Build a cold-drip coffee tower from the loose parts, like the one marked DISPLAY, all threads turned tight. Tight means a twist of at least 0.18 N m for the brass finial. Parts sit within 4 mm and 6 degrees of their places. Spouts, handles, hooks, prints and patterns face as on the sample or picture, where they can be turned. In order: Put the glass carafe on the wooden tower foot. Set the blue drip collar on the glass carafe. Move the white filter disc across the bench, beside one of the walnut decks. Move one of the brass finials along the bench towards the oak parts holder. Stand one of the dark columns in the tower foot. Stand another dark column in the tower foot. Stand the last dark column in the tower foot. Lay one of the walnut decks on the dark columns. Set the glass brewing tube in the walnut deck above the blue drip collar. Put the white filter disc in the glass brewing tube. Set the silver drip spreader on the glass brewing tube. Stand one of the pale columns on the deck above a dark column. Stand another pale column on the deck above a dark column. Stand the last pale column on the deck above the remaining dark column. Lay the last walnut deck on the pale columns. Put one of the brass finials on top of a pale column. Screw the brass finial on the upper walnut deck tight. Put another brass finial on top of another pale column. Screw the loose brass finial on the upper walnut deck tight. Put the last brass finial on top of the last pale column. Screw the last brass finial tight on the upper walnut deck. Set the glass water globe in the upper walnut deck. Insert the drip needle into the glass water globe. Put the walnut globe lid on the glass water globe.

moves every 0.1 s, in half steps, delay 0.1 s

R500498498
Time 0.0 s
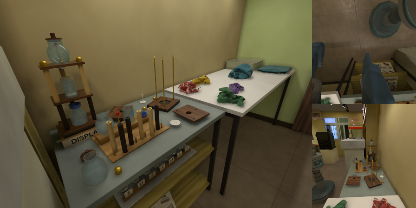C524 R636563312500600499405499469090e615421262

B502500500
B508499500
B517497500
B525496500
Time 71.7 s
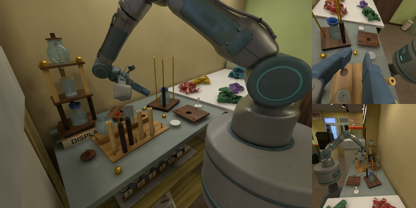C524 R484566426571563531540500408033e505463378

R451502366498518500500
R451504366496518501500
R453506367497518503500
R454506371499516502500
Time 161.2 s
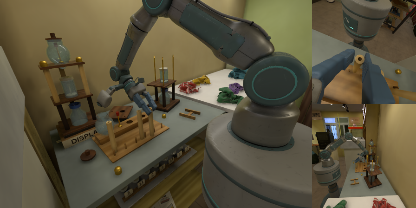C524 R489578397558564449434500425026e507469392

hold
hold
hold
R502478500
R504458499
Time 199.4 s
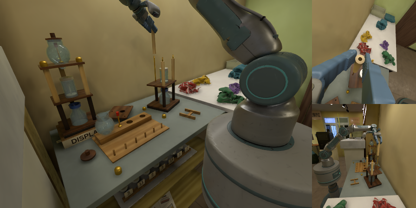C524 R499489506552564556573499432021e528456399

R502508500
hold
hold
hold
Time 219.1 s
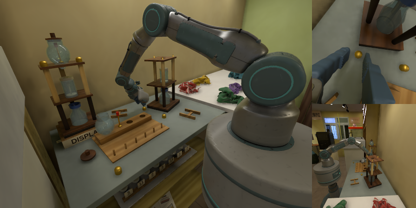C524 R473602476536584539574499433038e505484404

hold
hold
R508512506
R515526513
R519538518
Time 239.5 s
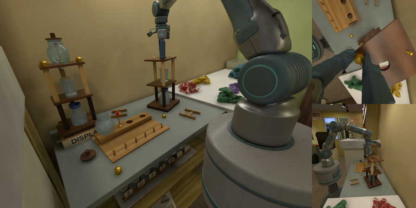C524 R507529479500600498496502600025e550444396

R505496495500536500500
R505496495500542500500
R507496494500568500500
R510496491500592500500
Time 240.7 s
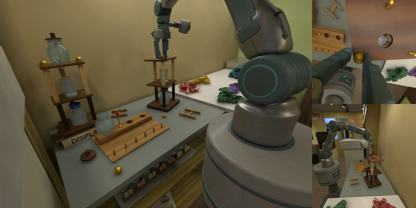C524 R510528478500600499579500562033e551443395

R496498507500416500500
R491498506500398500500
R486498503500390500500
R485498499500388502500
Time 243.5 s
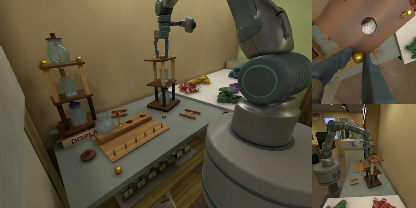C524 R511528476500600498600500494033e552441393

R494496501502460500500
hold
hold
hold
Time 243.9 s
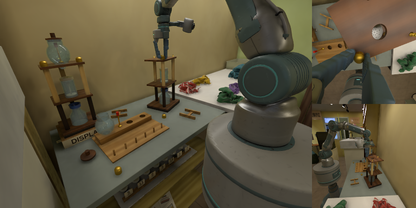C524 R510528477501600499596500528025e552442394

R500498498500500500500
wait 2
R501498496500528500500
R500498492500560500500
R499498488500586500500
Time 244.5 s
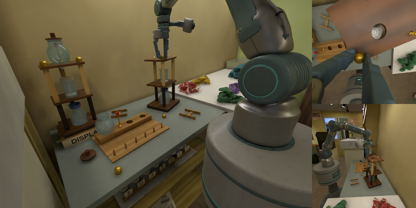C524 R510528476501600499598499521025e551442394

R499498486500604500500
R495498487500612500500
R493498487500612500500
R491498490500612502500
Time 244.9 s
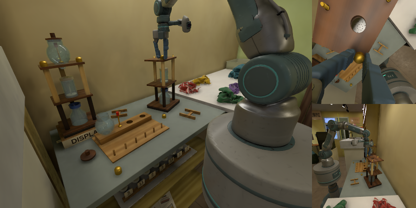C524 R510528475501600500592499461025e552441392

R489498490500612502500
R488498493500612502500
R489498497499612502500
R487498499500612502500
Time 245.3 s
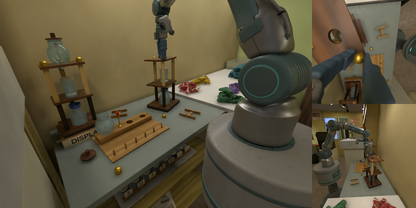C524 R508528473502600500523499403025e551441391

R488498501500612502500
R489498505500612502500
R491498506500612502500
R494498508502610501500
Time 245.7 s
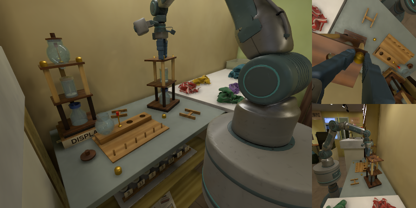C524 R506528473502600499443500418025e549442393

R494498510502610501500
R497498511502612500500
R500498510502612500500
R503498512502612500500
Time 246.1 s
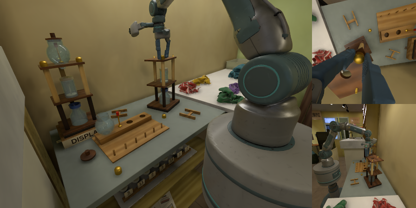C524 R504528475502600498401501487025e548444395

R507498511502612501500
R508498508502612500500
R510498508502612500500
R512498505501612498500
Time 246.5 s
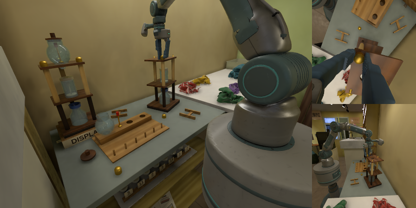C524 R505528478501600498424502565025e549444396

R513498503501612498500
R515498501501612498500
R514498497501612498500
R515498494500610498500
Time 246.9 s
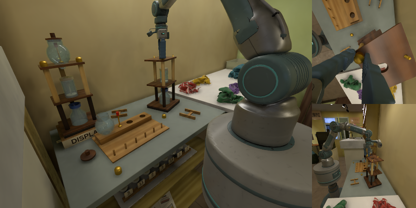C524 R507529479500600498498502600025e550444397

R513498493500608498500
R510498491500594498500
R508496490500572500510
R504496493500540500509
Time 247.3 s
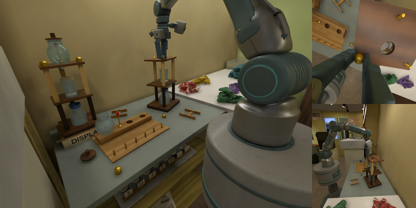C524 R509529478500600499563501578025e551443395

hold
hold
R500498498500494498500
R500498502500472500500
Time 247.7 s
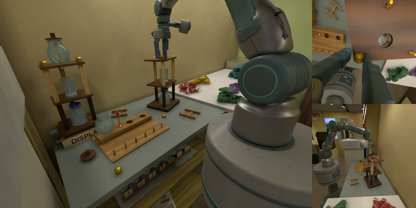C524 R510528478500600499581501559034e551443395

R499498506500444500500
R496498509500416500500
R489498507500396500500
R486498503500388502500
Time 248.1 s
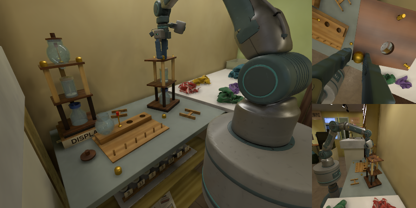C524 R509529479501600498553501585034e550444396

R487498499500388502500
R486498495500388502500
R486496493500388502500
R487496491500388502500
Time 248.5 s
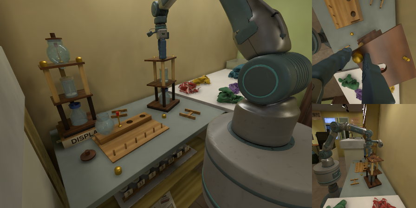C524 R506529480501600498473502596034e549445397

R491498488500388502500
R494498485500388500500
R496498483500388500500
R498496482500388502500
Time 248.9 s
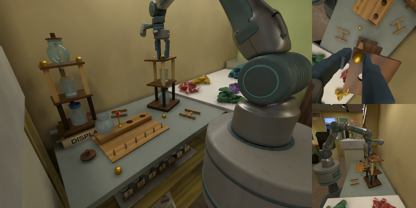C524 R504529478502600499410502544034e548445396

R502496483499388502500
R506496484498388500500
R509498485498388500500
R511498485498388500500
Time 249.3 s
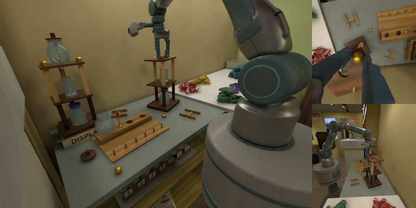C524 R503528475501600499404501473034e549443393

R513498486500390500500
R514498490500390500500
R517496494498388500500
R518498498498388499500
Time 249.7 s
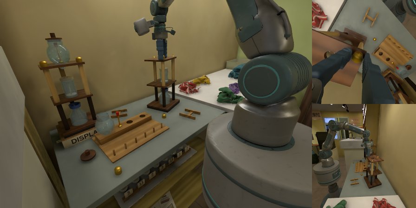C524 R506528472501600500465500406034e550441391

R518498500500388500500
R515496502500388500500
R516496506500388500500
R513498509500388498500
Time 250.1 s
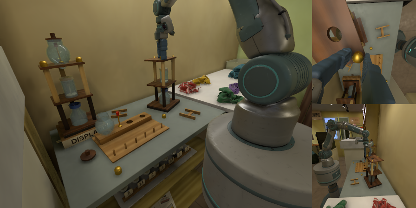C524 R509528472500600500546500411034e552440390

R511498512500388498500
R507498513500388500500
R505498511502392500500
R500498508502406500500
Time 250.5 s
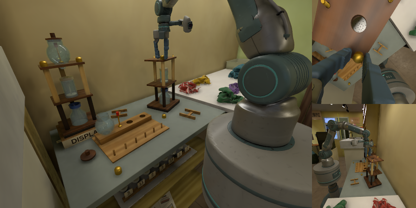C524 R511528475500600498597500475034e552441393

R495496505502428500488
R495498503500460500500
R498498499500486500500
hold
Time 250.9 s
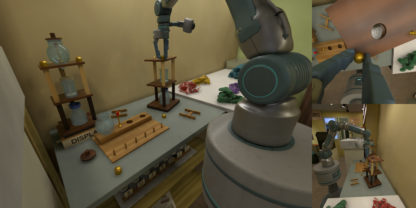C524 R510528477501600499596500526026e551442394

hold
R500498498500502502495
hold
hold
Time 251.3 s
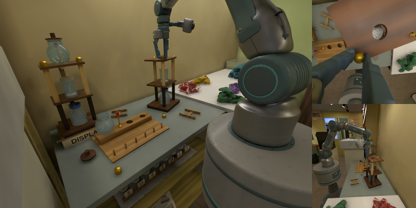C524 R510528477501600499596500529026e551442394

R499498494500528500500
R500498492502560500500
R499498488502588500500
R497498488500604500500
